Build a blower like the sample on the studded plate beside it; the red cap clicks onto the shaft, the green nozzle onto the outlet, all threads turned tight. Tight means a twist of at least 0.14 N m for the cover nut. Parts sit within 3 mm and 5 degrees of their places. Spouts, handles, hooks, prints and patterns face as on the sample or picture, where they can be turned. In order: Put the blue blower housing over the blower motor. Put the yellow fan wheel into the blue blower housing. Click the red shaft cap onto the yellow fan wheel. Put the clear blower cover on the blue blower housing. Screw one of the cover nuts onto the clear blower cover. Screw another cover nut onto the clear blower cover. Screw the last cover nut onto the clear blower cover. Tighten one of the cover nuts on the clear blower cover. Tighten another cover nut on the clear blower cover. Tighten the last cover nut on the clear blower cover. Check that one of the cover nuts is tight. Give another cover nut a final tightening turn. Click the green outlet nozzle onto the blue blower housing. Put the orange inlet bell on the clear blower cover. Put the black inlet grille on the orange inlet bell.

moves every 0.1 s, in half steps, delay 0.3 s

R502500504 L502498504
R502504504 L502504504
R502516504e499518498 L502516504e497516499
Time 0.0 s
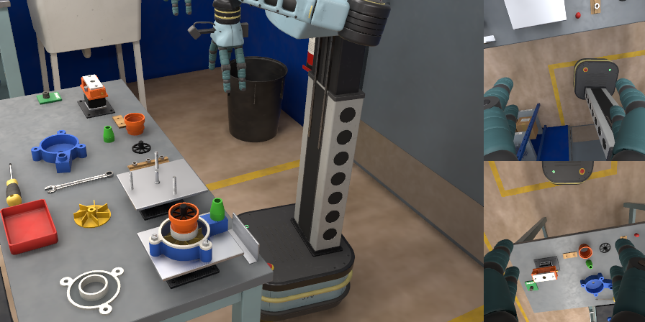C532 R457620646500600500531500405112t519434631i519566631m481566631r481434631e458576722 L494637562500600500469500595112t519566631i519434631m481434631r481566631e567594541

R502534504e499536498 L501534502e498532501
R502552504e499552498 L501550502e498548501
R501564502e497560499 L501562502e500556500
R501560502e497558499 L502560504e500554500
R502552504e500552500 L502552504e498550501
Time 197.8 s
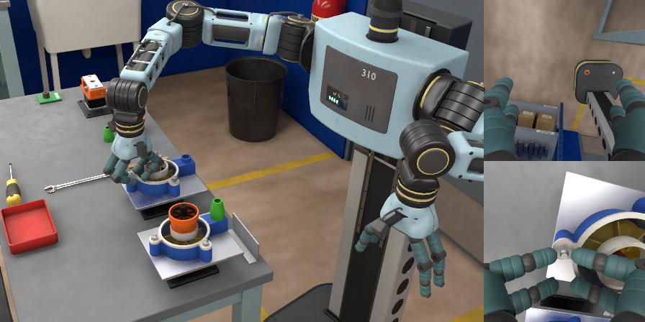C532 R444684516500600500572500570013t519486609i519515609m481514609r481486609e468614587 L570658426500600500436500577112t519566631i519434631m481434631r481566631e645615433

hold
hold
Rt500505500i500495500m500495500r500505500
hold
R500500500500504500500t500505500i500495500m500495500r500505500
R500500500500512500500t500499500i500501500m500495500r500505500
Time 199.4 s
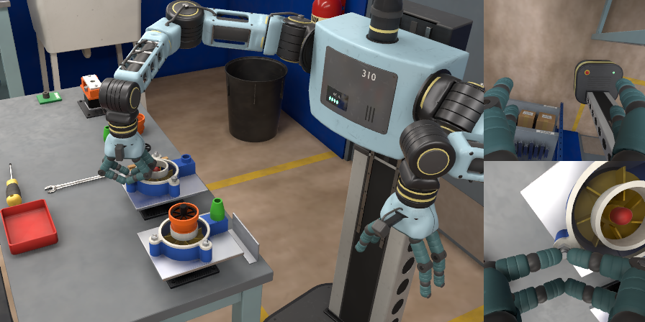C532 R440684515500600501598500482004t519490608i519510608m481507607r481494608e468614585 L570658426500600500436500577112t519566631i519434631m481434631r481566631e645615433

R490502520500646500500t500505497i500493496m500495497r500505496e501498511
R493502523501646502500e502492514
R498502525501644502500
R502502523501642502500
R506502522500630500500
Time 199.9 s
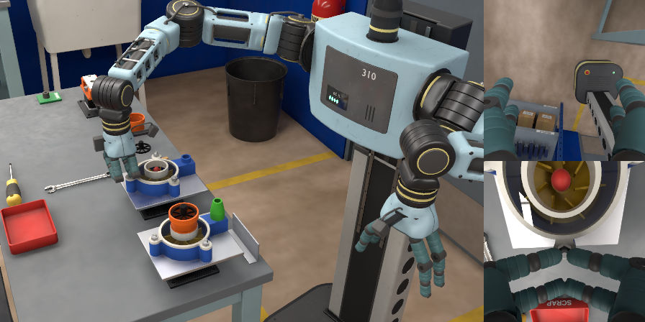C532 R436684518501600500533500406003t519491609i519510608m481506607r481494607e468613585 L570658426500600500436500577112t519566631i519434631m481434631r481566631e645615433

R508502518500612500500e501492513
R506502513500574500500e502492508
R503502507500540500500e500494500
hold
hold
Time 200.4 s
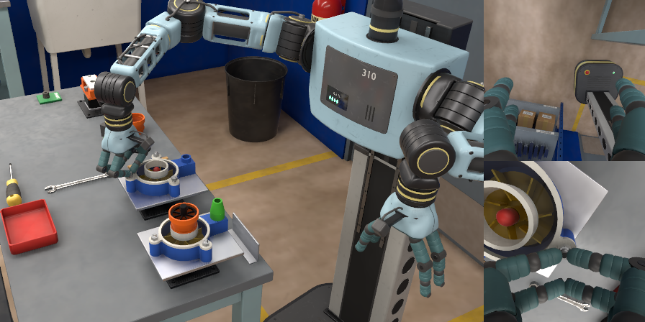C532 R437684522501600500444500417003t519491609i519510608m481506607r481494607e469612589 L570658426500600500436500577112t519566631i519434631m481434631r481566631e645615433

hold
hold
R500502500501490502500t500503498i500496498m500497498r500503498
R497502499501478502500t500500499i500501500m500500499r500499500
R496502495500454500500t500498500i500502500m500502500r500498500
R494502492500428500500t500495500i500505500m500504500r500496500
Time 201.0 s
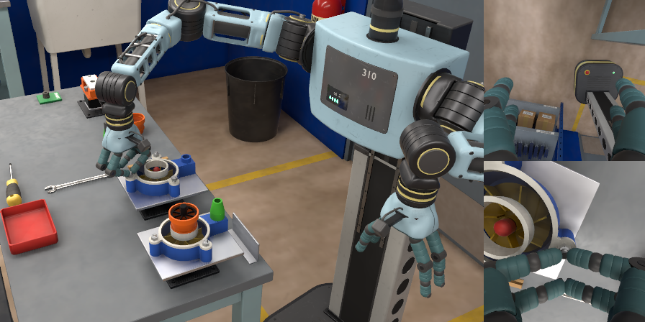C532 R437684523501600500435500424003t519490609i519510608m481506607r481494607e469611590 L570658426500600500436500577112t519566631i519434631m481434631r481566631e645614433

R496500486500402500500m500504500
R497500484500382500500i500501500
R500498482500372500500m500503500r500497500e499504478
R505498482498368501500i500500501m500503501r500496501e498500477
R509498481498366501500m500503501
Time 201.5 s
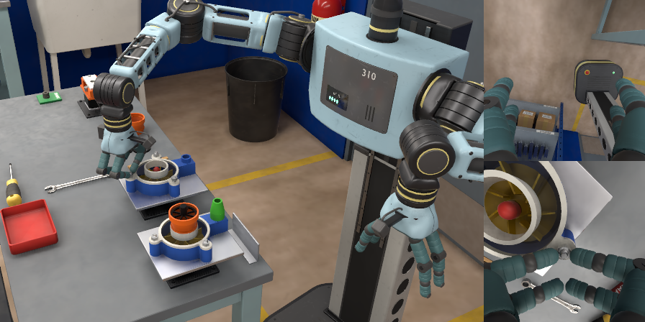C532 R436684521501600500467500406011t519486608i519514608m481509607r481491608e468612588 L570658426500600500436500577112t519566631i519434631m481434631r481566631e645614433

R512498483498366501500t500500501m500502501
R516500486500366500500
R517500490500366500500m500501501r500499501e499502489
R519500493500366500500
R521498497500366500500
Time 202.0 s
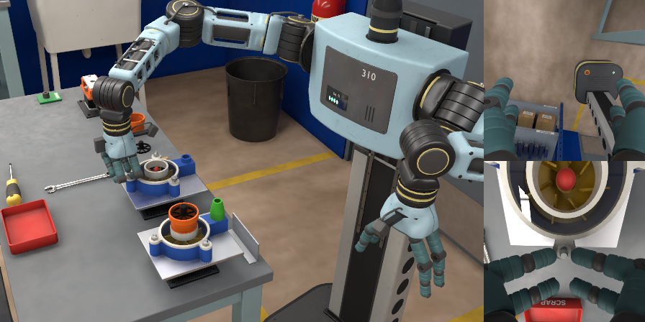C532 R437684517500600500558500418012t519485609i519514609m481513608r481487608e468613585 L570658426500600500436500577112t519566631i519434631m481434631r481566631e645615433

R522498501500366500500
R521500503500368500500e500504509
R520500506500380500500e501500511
R517498508500396500500e501500511
R512500507500432500500e501498506
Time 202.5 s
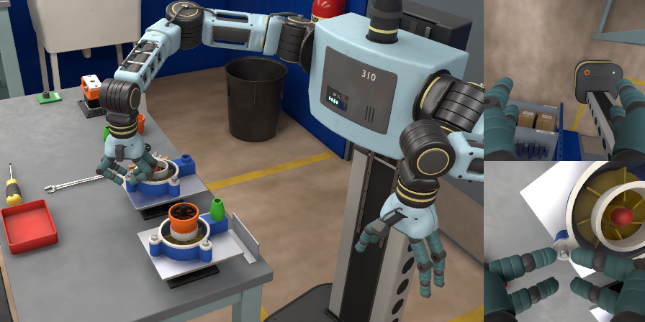C532 R441684515500600501600500503013t519485609i519514609m481514609r481486609e468614585 L570658426500600500436500577112t519566631i519434631m481434631r481566631e645615433

R505498506500464500500e500498500
hold
R501498502
hold
hold
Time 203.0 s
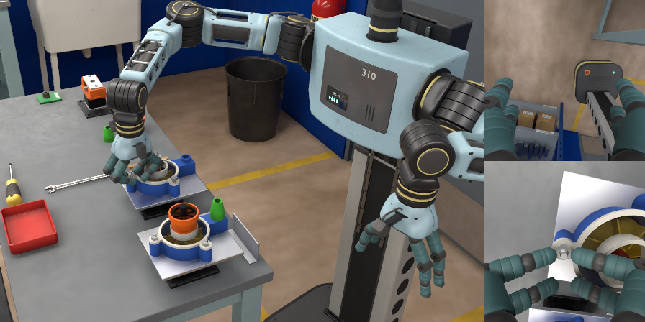C532 R443684516499600501577500563013t519485609i519514609m481514609r481486609e468614587 L570658426500600500436500577112t519566631i519434631m481434631r481566631e645615433

R501500502t500505500i500495500m500495500r500505500
R501500502500502500500
Rt500505500i500495500m500495500r500505500
Rt500500499i500501500m500495500r500505500
R501502502499502498500m500495500r500505500
Rt500503498i500496497m500496497r500504497
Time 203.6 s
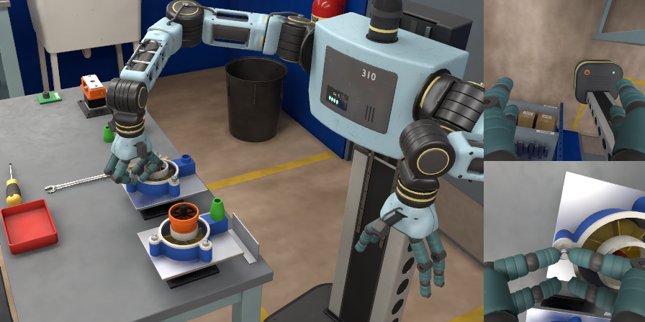C532 R443684516499600501577500564006t519489610i519511609m481510609r481490609e468614587 L570658426500600500436500577112t519566631i519434631m481434631r481566631e645615433

R501502502500502500500
R501500502498506501500
R500502500500516500500
R497502499500530500500
R495502498500546500500
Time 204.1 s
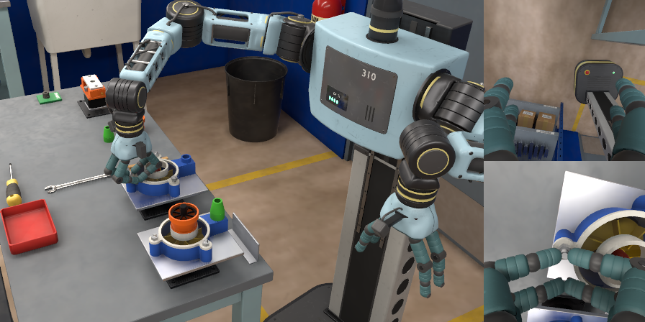C532 R443684516500600501577500563005t519490608i519511608m481506608r481494608e468614587 L570658426500600500436500577112t519566631i519434631m481434631r481566631e645615433

R493502499500556500500
R493502499500562500500
R491502500500564500500
R491502500500566500500e501496493
R491500500498566501500
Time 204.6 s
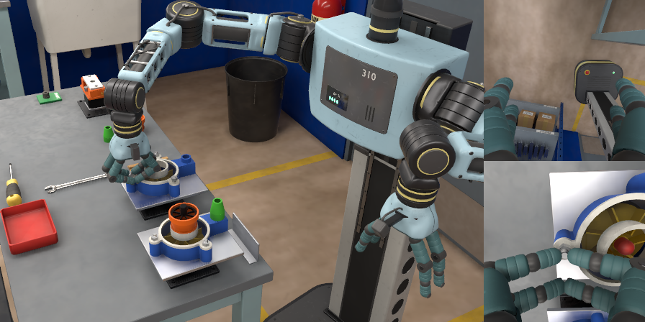C532 R442684515500600501592500540005t519490609i519511608m481506608r481494608e468614586 L570658426500600500436500577112t519566631i519434631m481434631r481566631e645615433

R490500502498566501500
R490502502500566500500
R491502504500566500500
R491502504500566500500
R492502506500564500500e501496497
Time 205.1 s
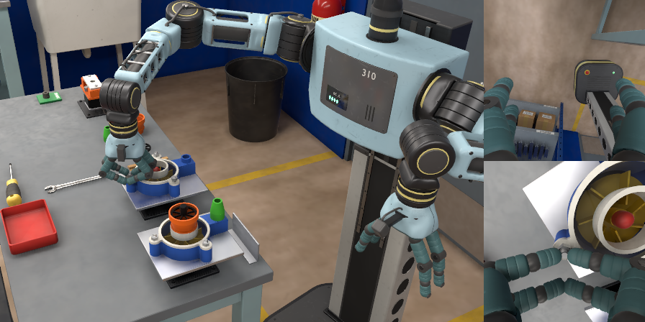C532 R440684515500600500600500494005t519490609i519511608m481506608r481494608e468614585 L570658426500600500436500577112t519566631i519434631m481434631r481566631e645614433

R492502506500564500500
R493502508500564500500
R493500508498566501500
R493500508498566501500
R493502510500566500500
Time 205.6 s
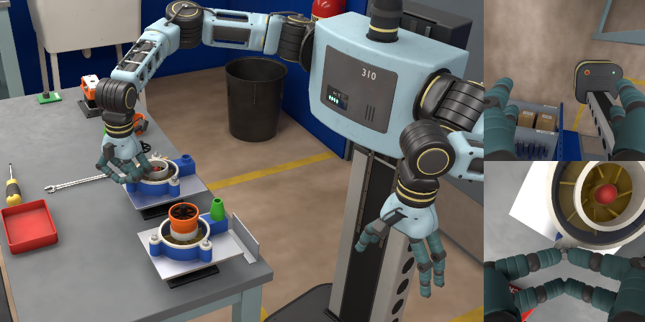C532 R438684515501600501586500449004t519490609i519511608m481506608r481494608e468614584 L570658426500600500436500577112t519566631i519434631m481434631r481566631e645614433

R495500509500566500500e501498502
R496500511501564502500e501494502
R496500511501564502500e501494502
R496502511500564500500e501494502
R499500512500564500500
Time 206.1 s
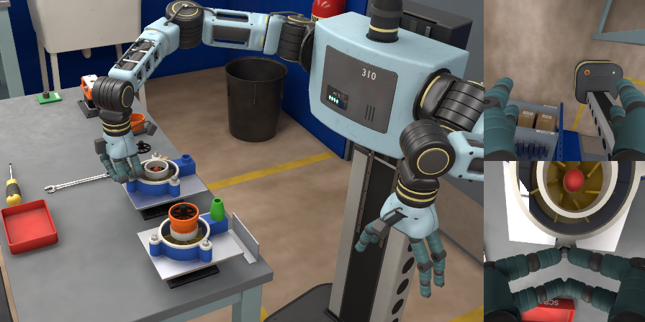C532 R436684517501600500553500415004t519490609i519511608m481506608r481494608e468614585 L570658426500600500436500577112t519566631i519434631m481434631r481566631e645614433

R499500512500566500500
R501500511500566500500
R501500513500564500500
R501500513501564502500t500504498i500494498m500497498r500503498
R503500512501564502500
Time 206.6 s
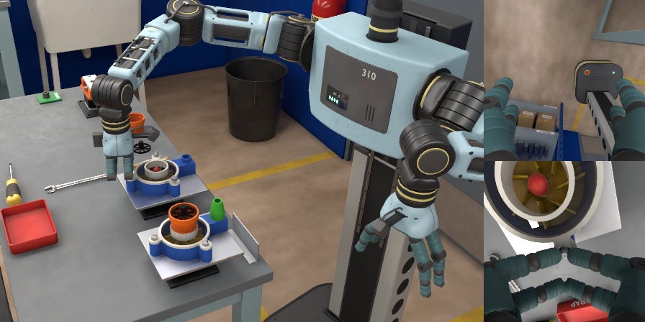C532 R436684519501600500509500400004t519490609i519511608m481506608r481494608e468613586 L570658426500600500436500577112t519566631i519434631m481434631r481566631e645614433

R503502512500564500500t500505497i500493496m500496497r500504497
R505502511500564500500t500506496i500492495m500495496r500505496e502496508
R505502511500564500500e503490505
R507502510500564500500i500491494m500494496r500506496
R507502510500564500500t500507495
